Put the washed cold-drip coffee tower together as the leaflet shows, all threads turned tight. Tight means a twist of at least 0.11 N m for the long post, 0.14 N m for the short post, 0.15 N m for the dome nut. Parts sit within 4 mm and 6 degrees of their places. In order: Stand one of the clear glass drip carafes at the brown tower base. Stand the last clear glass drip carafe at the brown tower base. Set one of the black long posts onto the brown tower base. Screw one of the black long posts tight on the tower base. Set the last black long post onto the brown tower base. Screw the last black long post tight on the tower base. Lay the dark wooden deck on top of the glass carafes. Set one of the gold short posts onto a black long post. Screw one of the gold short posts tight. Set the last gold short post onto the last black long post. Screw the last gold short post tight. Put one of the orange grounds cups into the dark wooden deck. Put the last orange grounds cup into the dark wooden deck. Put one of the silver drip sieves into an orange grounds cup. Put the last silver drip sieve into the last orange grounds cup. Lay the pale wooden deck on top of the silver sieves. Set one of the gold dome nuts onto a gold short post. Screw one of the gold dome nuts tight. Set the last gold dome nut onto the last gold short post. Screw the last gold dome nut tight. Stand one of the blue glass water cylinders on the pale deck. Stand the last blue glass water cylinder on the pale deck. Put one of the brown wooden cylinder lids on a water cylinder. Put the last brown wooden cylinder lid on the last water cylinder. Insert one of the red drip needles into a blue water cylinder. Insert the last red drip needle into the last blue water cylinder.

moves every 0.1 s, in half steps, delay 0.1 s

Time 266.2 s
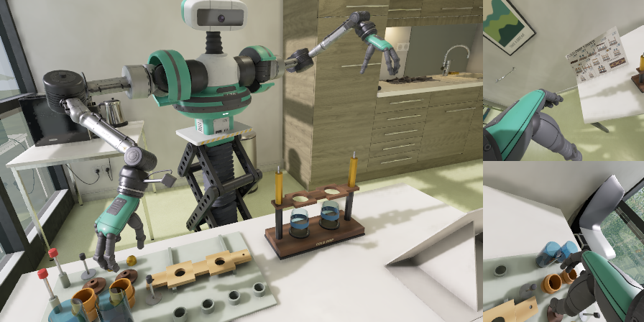C523 R426606371500600500450500413060t515509624i523584626m506584625r490540566l478539560e376520439 L629526526500600500438500578096t515512623i521394624m504394625r487393622l472396602e572516606

R473548487
R484544492
R493534497
R498524499
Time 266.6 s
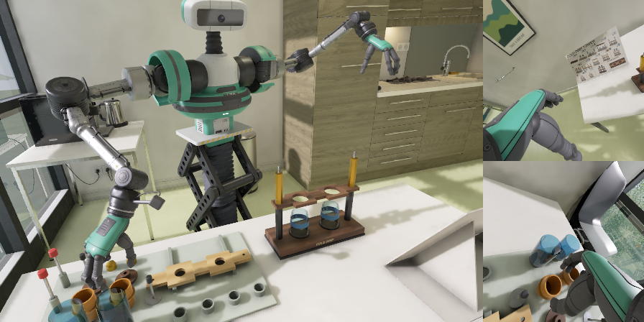C523 R421617369500600501448501415060t515509624i523584626m506584625r490540566l478539560e377525439 L629526526500600500438500578096t515512623i521394624m504394625r487393622l472396602e572516606

R500510500
hold
hold
R500500500
R500502500
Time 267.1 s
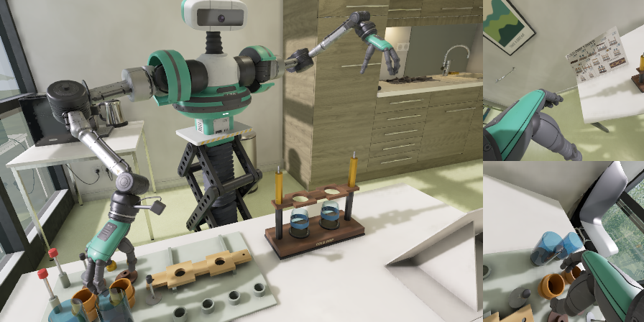C523 R421619369500600500448500415060t515509624i523584626m506584625r490540566l478539560e377527439 L629526526500600500438500578096t515512623i521394624m504394625r487393622l472396602e572516606

R500510500
R500518500
R500522500
R501524498
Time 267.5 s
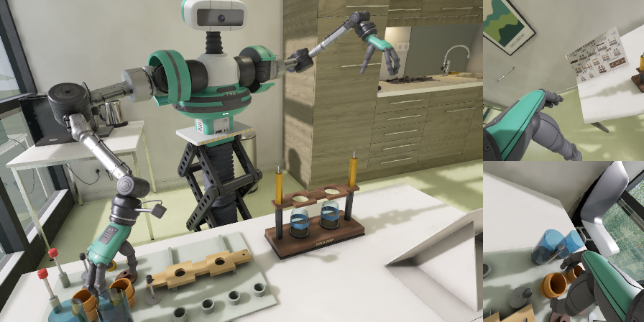C523 R421622369500600500448500415060t515509624i523584626m506584625r490540566l478539560e378529439 L629526526500600500438500578096t515512623i521394624m504394625r487393622l472396602e572516606

R500520500
R500514500
R500506500
hold
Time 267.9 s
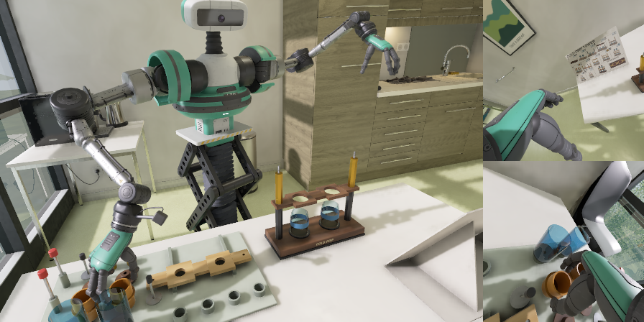C523 R421626368500600500448500415060t515509624i523584626m506584625r490540566l478539560e379532439 L629526526500600500438500578096t515512623i521394624m504394625r487393622l472396602e572516606

hold
Rt500506500i500495500m500494500
Rt500512500i500489500m500489500
Rt500512500i500488500m500488500
Rt500501500i500499500m500499500
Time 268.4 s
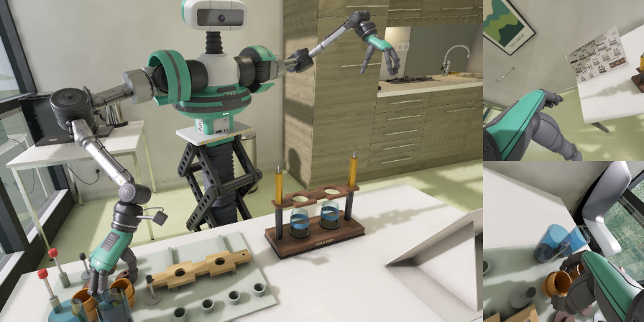C523 R421626368500600500448500415045t515517624i524577626m506577625r490540566l478539560e379533439 L629526526500600500438500578096t515512623i521394624m504394625r487393622l472396602e572516606

Rt500506499i500499499m500498499r500500498l501500498
Rt501514498i499496499m500495498r500500497
Rt501517497i499492499m500492498l501500497
Rt501514497r500500497
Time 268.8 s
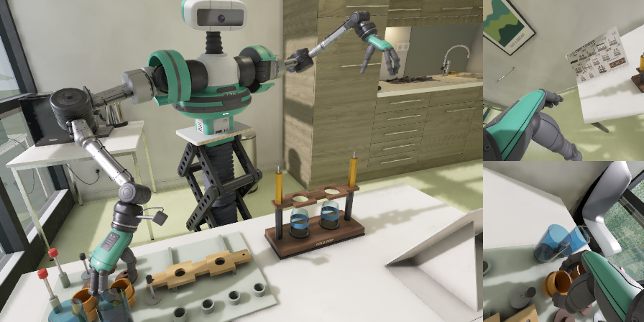C523 R421626368500600500448500415042t515519624i523576625m507576625r490540564l479539558e379532439 L629526526500600500438500578096t515512623i521394624m504394625r487393622l472396602e572516606

Rt501516497i499490499m499490498r500500497l501501497
hold
Rr500500497l500500498
Rl500500498
Ri500491498r500501497l500500498
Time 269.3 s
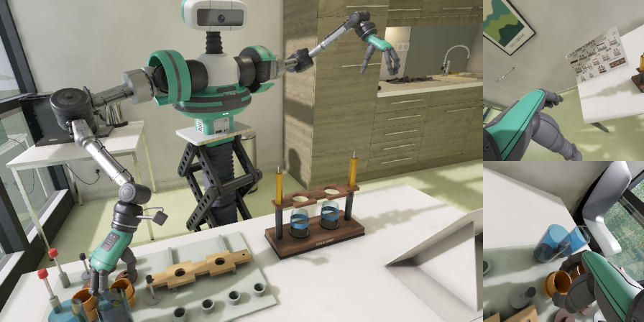C523 R421626368500600500448500415041t515519624i523575626m506575625r490540560l479540555e379533439 L629526526500600500438500578096t515512623i521394624m504394625r487393622l472396602e572516606

R500490500
R500472500r500501498l500501498
R500450500
R500434500
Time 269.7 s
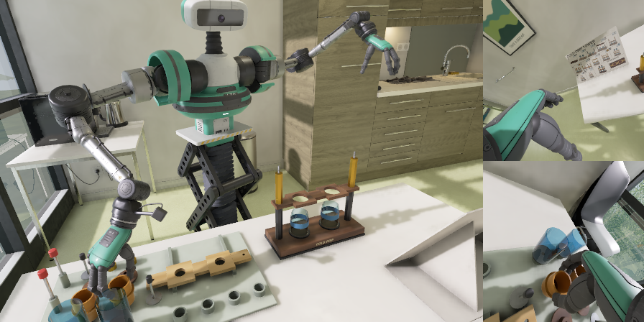C523 R421622368500600500448500415040t515519624i524575625m506574625r490541558l478540552e378530439 L629526525500600500438500578096t515512623i521394624m504394625r487393622l472396602e572516606

R504420500r500501499l500501499
R513410501
R531408505500496500500
R558418509502490501500r499501499
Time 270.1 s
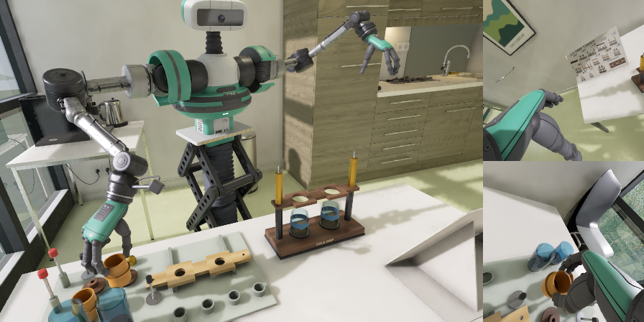C523 R423604369500600500448500414040t515519624i524575625m506574625r490542557l478542551e376519440 L629526526500600500438500578096t515512623i521394624m504394625r487393622l472396602e572516606

R580438513502484501500
R594462515500480500500
R602478514500478500500
R605484515500478500500e543582474
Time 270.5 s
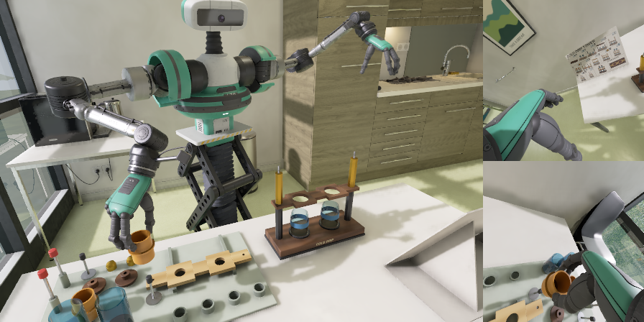C523 R441592371500600500459500409040t515519624i524575625m506574625r489543556l478542551e378523438 L629526526500600500438500578096t515512623i521394624m504394625r487393622l472396602e572516606

R607484516500478500500e552578473
R607484516501476498500
R605488520501478498500
R605486522500478500500
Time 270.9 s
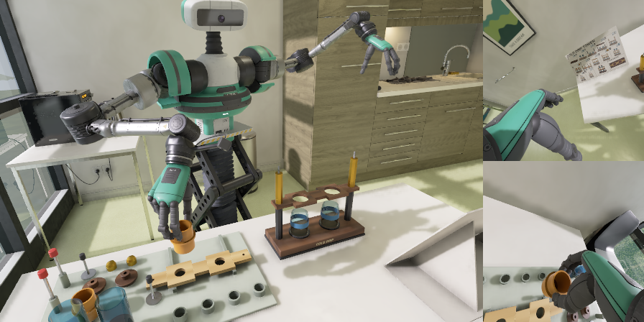C523 R464588375500600501476501403040t515519624i524575625m506574625r489543556l478542551e389541432 L629526526500600500438500578096t515512623i521394624m504394625r487393622l472396602e572516606

R605486526500476500500
R602486532498476499500
R600486537499478497500
R598486541501478498500e572518487
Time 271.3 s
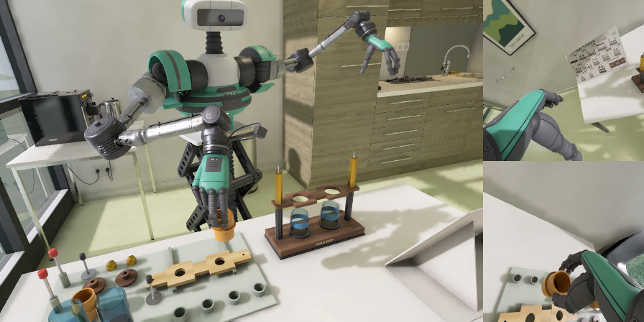C523 R487585381500600500493500400040t515519624i524575625m506574625r489543556l478542551e405551428 L629526525500600500438500578096t515512623i521394624m504394625r487393622l472396602e572516606

R597484542500478500500e574512488
R595484546500478500500e574510492
R593486552501478498500e572510496
R590486557501476498500e571506499
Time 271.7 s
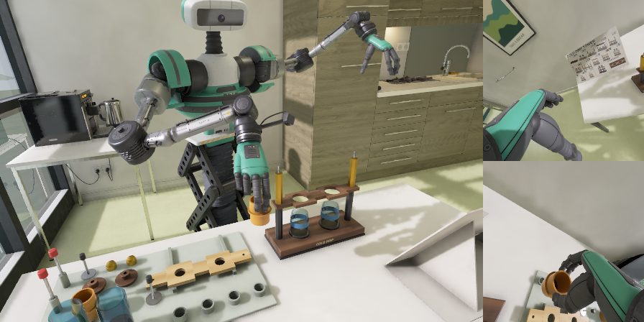C523 R508582390499600500510500400040t515519624i524575625m506574625r489543556l478542551e421555425 L629526526500600500438500578096t515512623i521394624m504394625r487393622l472396602e572516606

R589486561500476500500e569504503
R586484562498478499500e570502506
R584486565501478498500e569500508
R583486569501476498500
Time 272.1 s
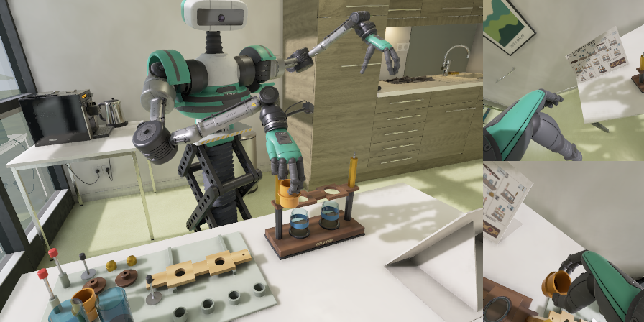C523 R528579403499600500527500404040t515519624i524575625m506574625r489543556l478542551e437555425 L629526526500600500438500578096t515512623i521394624m504394625r487393622l472396602e572516606

R581484568501478498500
R580484570501478498500
R580488570500478500500
R579490567498478499500
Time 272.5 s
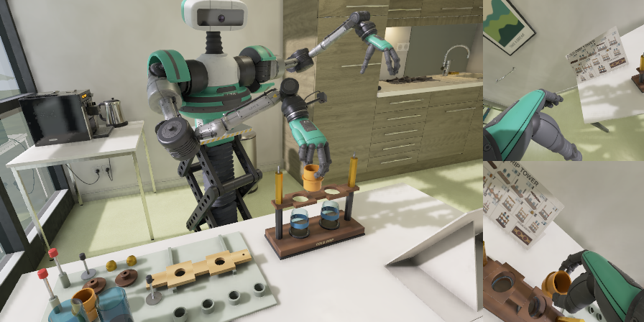C523 R546576419500600500543501410040t515519624i524575625m506574625r489543556l478542551e453555429 L629526526500600500438500578096t515512623i521394624m504394625r487393622l472396602e572516606

R571500561501480498500t500517497i498491499m501492498e555488523
R560514552501486498500
R544528538501490498500
R527538523
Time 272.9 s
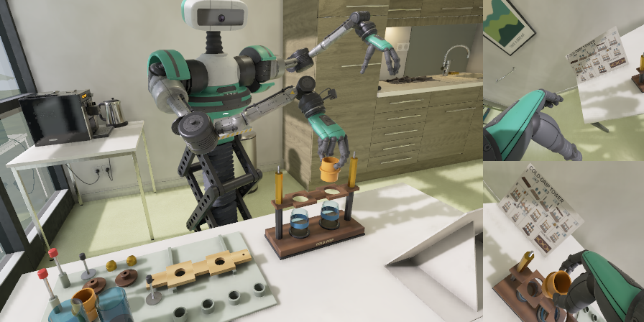C523 R561577431499600500554501416041t514519624i523574626m507574625r489543556l478542551e466553434 L629526526500600500438500578096t515512623i521394624m504394625r487393622l472396602e572516606

R512538512
R504530506
R501520503
hold
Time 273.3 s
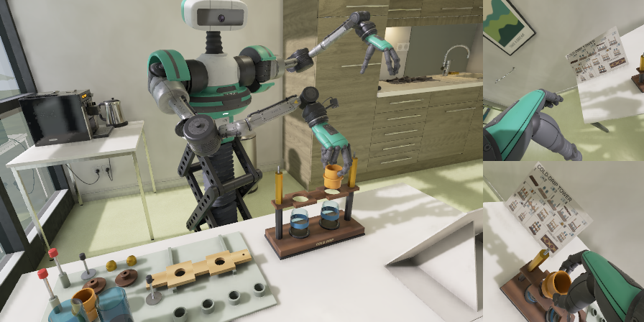C523 R564585433500600500555501417041t514519624i523574626m507574625r489543556l478542551e468556437 L629526526500600500438500578096t515512623i521394624m504394625r487393622l472396602e572516606

hold
Rt502518496i499492498
hold
hold
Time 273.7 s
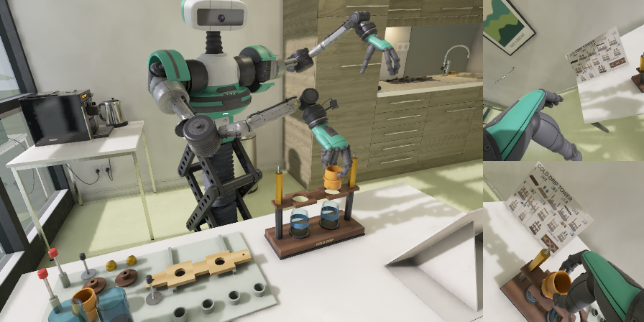C523 R564585434500600500555500417040t514519624i523574625m507574625r489543556l478542551e468556437 L629526526500600500438500578096t515512623i521394624m504394625r487393622l472396602e572516606

hold
R500504500
R500508500
R499510502
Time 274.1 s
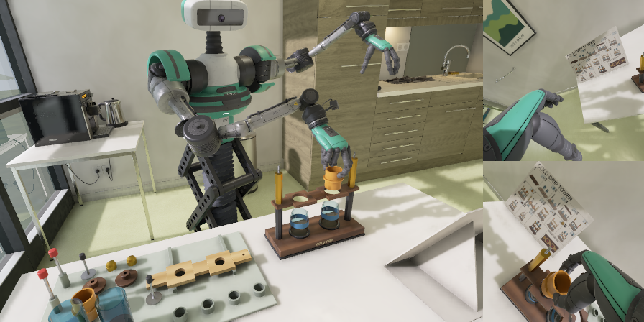C523 R564586433500600501555500417040t515519624i523575625m507575625r489543556l478542551e468556437 L629526526500600500438500578096t515512623i521394624m504394625r487393622l472396602e572516606

R499510502
R500510500
R500510500
R500512500
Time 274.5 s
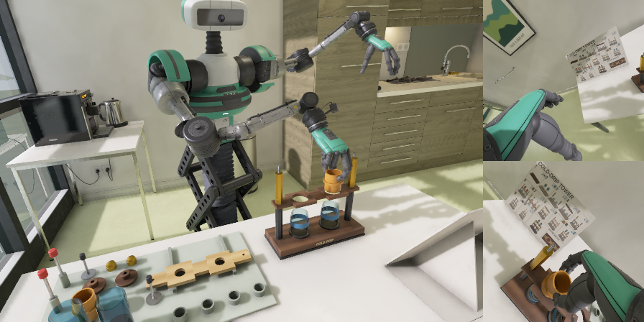C523 R564588434500600501555500417040t515519624i523575625m507575625r489543556l478542551e467557438 L629526526500600500438500578096t515512623i521394624m504394625r487393622l472396602e572516606

R498512499
R498510499
R500510500
R500510500
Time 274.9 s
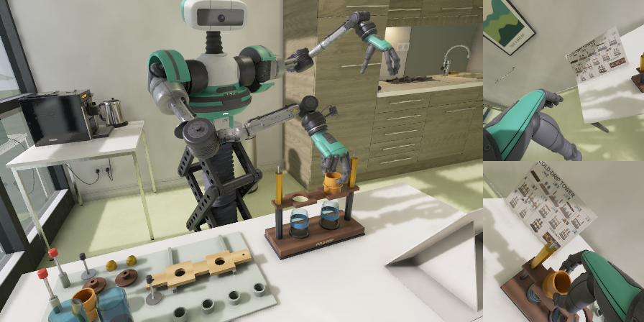C523 R564591434500600500555500417040t515519624i523575625m507575625r489543556l478542551e467558438 L629526526500600500438500578096t515512623i521394624m504394625r487393622l472396602e572516606

R500510500t503517497
R500512500
R498512499
R498510499
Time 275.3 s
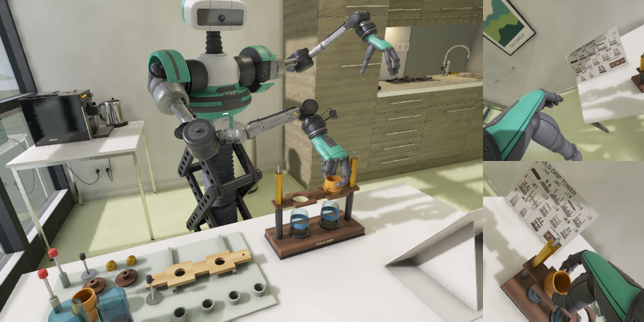C523 R564594434500600501555500417041t516519624i523575625m507574625r489543556l478542551e466559439 L629526526500600500438500578096t515512623i521394624m504394625r487393622l472396602e572516606

R500510500
R500510500
R500506500
R500502500
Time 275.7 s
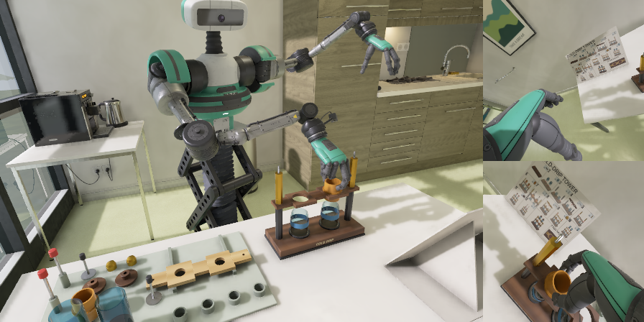C523 R564596433500600501555500417041t516519624i523575625m507574625r489543556l478542551e466560439 L629526526500600500438500578096t515512623i521394624m504394625r487393622l472396602e572516606

hold
Rt500517497
hold
Rt500509498i500496499m500496499
Rt501500500i500500501m500499500
Rt500499500i500501500m500501500
Rt500499500i500502500m500502500
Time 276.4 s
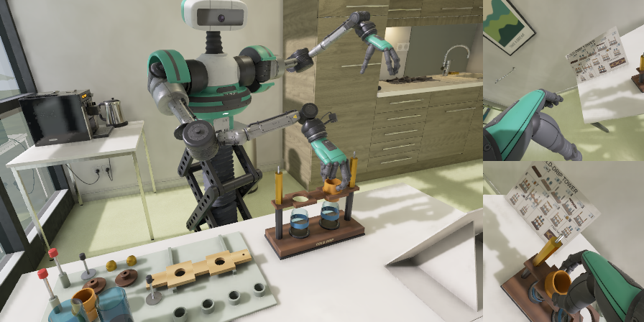C523 R564596433500600500555500417043t516518624i524576626m507575625r489543556l478542551e466560439 L629526526500600500438500578096t515512623i521394624m504394625r487393622l472396602e572516606

Rt500499500i500502500m500503500
Rt500498500i500503500m500503500
Rt500492500i500508500m500508500r500500503l501498502
Rt499493500i500506500r500499504l501497503
Rr500498507l500499504
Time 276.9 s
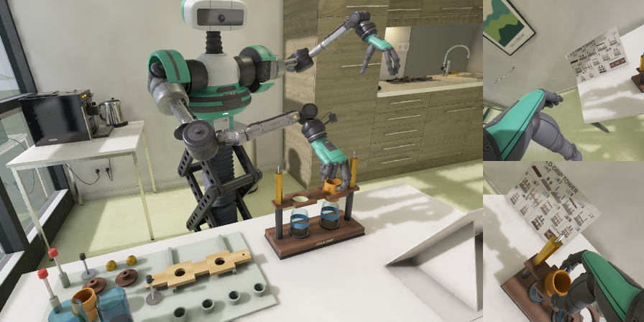C523 R564596433500600501555500417050t516514624i524580626m507580625r489542557l478541551e466560439 L629526526500600500438500578096t515512623i521394624m504394625r487393622l472396602e572516606

Rl500499503
Rr500501503
Rr500500502l501500502
Rr500500502l501500502
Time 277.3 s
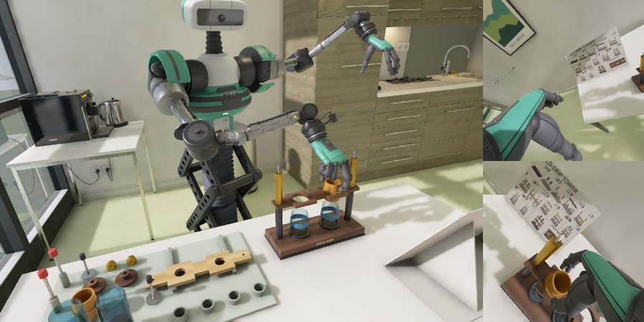C523 R564596433500600501555500417060t515509624i524584626m507585625r490541563l478539556e466560439 L629526526500600500438500578096t515512623i521394624m504394625r487393622l472396602e572516606

hold
R500488500r500500502l500500502
R500472500r500499501e504486491
R500454500l500500502
R498438499
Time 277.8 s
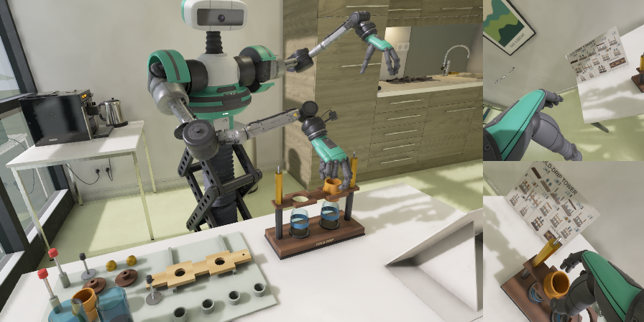C523 R564593433500600500555500417060t515509624i524584626m507585625r490541566l478539558e466559438 L629526526500600500438500578096t515512623i521394624m504394625r487393622l472396602e572516606

R500422500
R500410500
R496400498e519452487
R493396497e512432475
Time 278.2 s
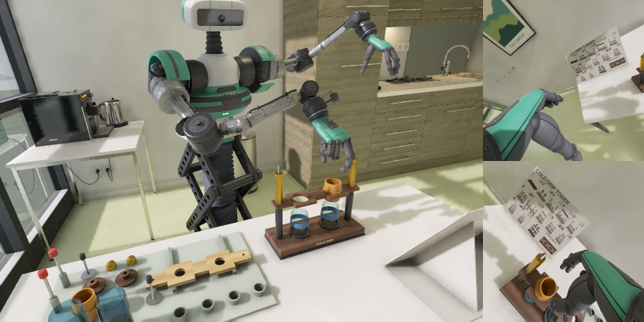C523 R564577433500600500555500417060t515509624i524584626m507585625r490540566l478539560e469553436 L629526526500600500438500578096t515512623i521394624m504394625r487393622l472396602e572516606

R471410487499504502500e489424457
R440438472499508502500e458436448
R418472462500514500500e434470452
R409506458500518500500e425504463
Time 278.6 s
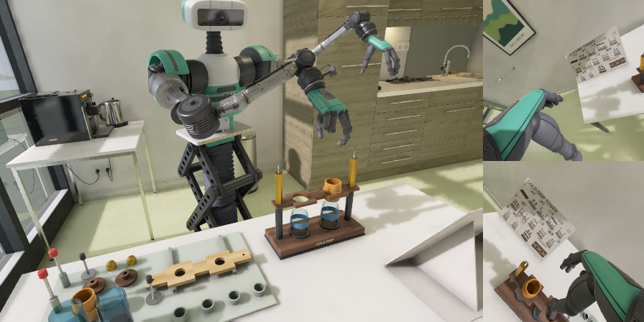C523 R557559431500600500553500415060t515509624i524584626m507585625r490540566l478539560e466539428 L629526526500600500438500578096t515512623i521394624m504394625r487393622l472396602e572516606

R405528458502518501500e420522472
R406534457502520501500
R407536457501520503500
R406538459501520503500
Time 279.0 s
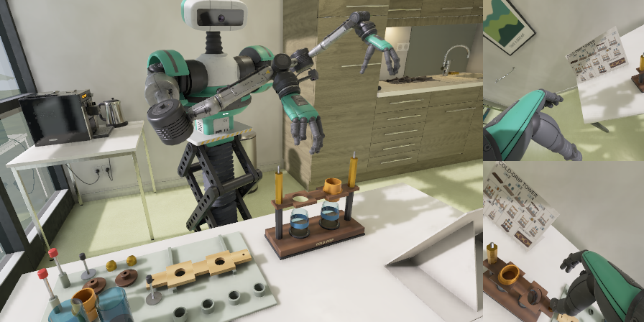C523 R537562422501600500541500409060t515509624i524584626m507585625r490540566l478539560e449542422 L629526526500600500438500578096t515512623i521394624m504394625r487393622l472396602e572516606

R406534459500520500500
R407534457499520502500e409506498
R409534458499520502500e410496500
R409534458500520500500
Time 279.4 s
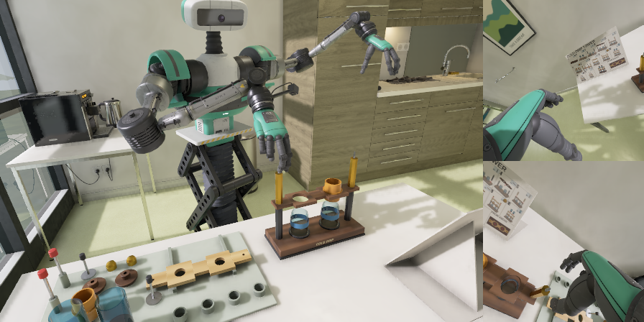C523 R517570413500600500526500404060t515509624i524584626m507585625r490540566l478539560e429545420 L629526526500600500438500578096t515512623i521394624m504394625r487393622l472396602e572516606

R408534460502518501500
R408534460501518503500
R409534458499520502500
R409534458500520500500
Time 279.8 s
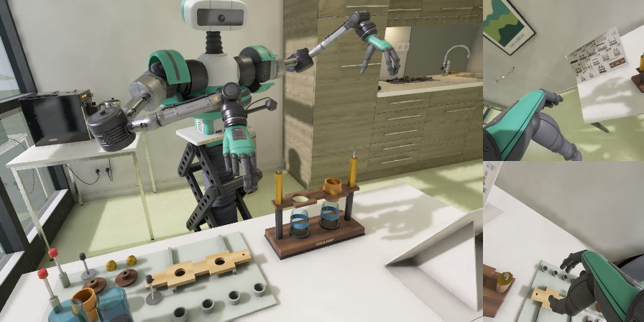C523 R497577404500600500512500401060t515509624i524584626m507585625r490540566l478539560e409543423 L629526526500600500438500578096t515512623i521394624m504394625r487393622l472396602e572516606

R409532458500520500500
R406532459499520502500
R407532457499520502500
R409534458500520500500
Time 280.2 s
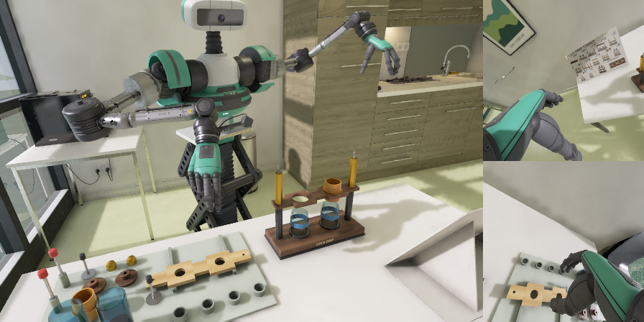C523 R476585395500600500497500400060t515509624i524584626m507585625r490540566l478539560e391537429 L629526526500600500438500578096t515512623i521394624m504394625r487393622l472396602e572516606

R408534460500518500500
R408532460500518500500
R409532458500520500500
R409532458500520500500
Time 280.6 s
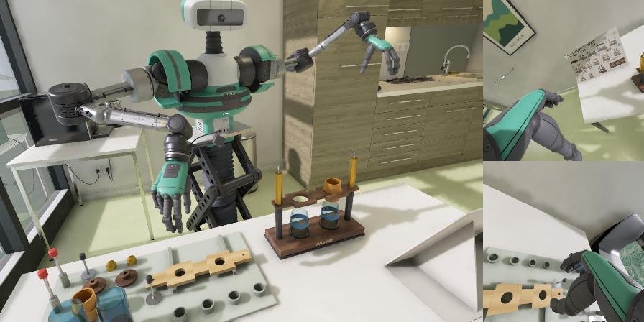C523 R456592386500600500483500401060t515509624i524584626m507585625r490540566l478539560e380526436 L629526526500600500438500578096t515512623i521394624m504394625r487393622l472396602e572516606

R409532458500520500500
R409534458499520502500
R408534460499520502500
R408532460500520500500
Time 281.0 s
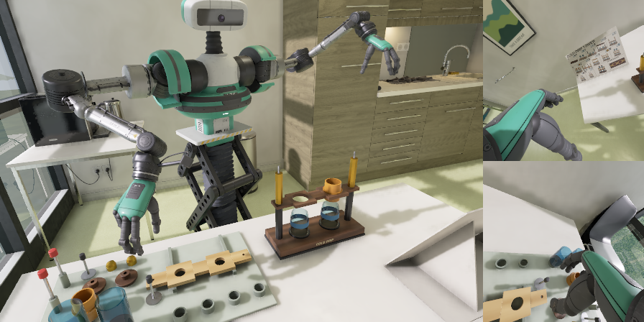C523 R436600377500600500468500405060t515509624i524584626m507585625r490540566l478539560e375519441 L629526526500600500438500578096t515512623i521394624m504394625r487393622l472396602e572516606

R409532458500518500500
R413532460500518500500
R422532464497518501500
R433532469497516501500
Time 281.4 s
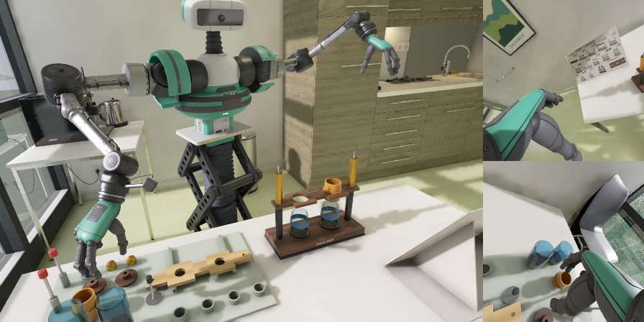C523 R416607368500600501455501411060t515509624i524584626m507585625r490540566l478539560e374516442 L629526526500600500438500578096t515512623i521394624m504394625r487393622l472396602e572516606

R447534476500510500500
R460534482
R472530489
R486524496
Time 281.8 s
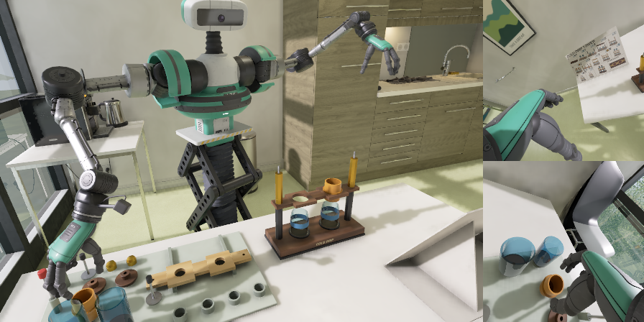C523 R404615363500600501448501414060t515509624i524584626m507585625r490540566l478539560e375519442 L629526526500600500438500578096t515512623i521394624m504394625r487393622l472396602e572516606

R496516498
hold
R500500500
hold
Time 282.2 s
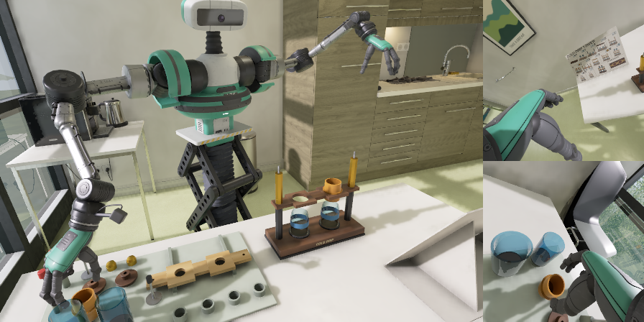C523 R402619362500600501448501414060t515509624i524584626m507585625r490540566l478539560e375521441 L629526526500600500438500578096t515512623i521394624m504394625r487393622l472396602e572516606

R500500500
R500506500m500499500
R500514500
R499522502
R499524502
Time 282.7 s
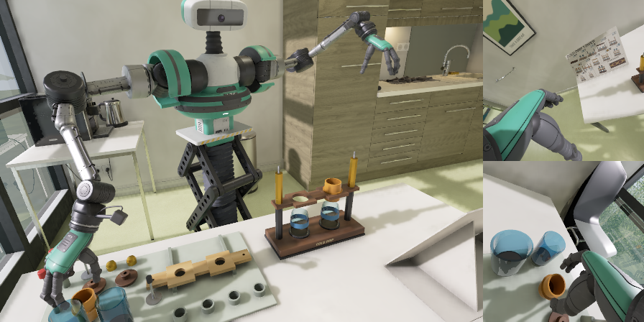C523 R402620362500600500448500414060t515509624i524584626m507584625r490540566l478539560e375521441 L629526526500600500438500578096t515512623i521394624m504394625r487393622l472396602e572516606

R500522500
R500518500
R500510500
R500504500
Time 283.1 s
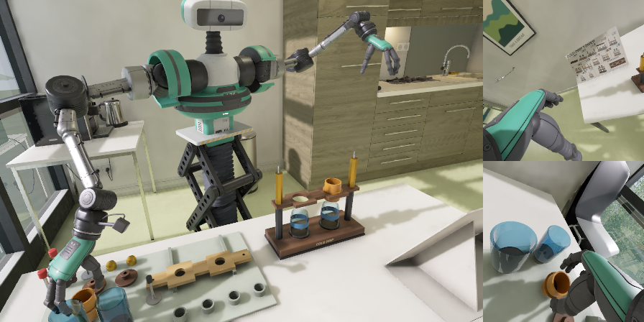C523 R402625362500600501448501414060t515509624i524584626m507584625r490540566l478539560e376524440 L629526526500600500438500578096t515512623i521394624m504394625r487393622l472396602e572516606

hold
hold
hold
Rt500506500i500495500m500494500
Rt500512500i500489500m500489500
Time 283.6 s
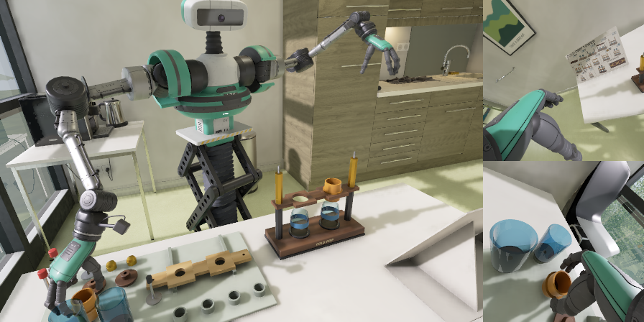C523 R402626362500600500448500414059t515509624i524584626m507584625r490540566l478539560e377525440 L629526526500600500438500578096t515512623i521394624m504394625r487393622l472396602e572516606

Rt500512500i500488500m500488500
Rt500501500i500499500m500499500
Rt500506499i500499499m499498499r500500499l501500499
Rt501514498i499496499m499495498r500500497l501500497
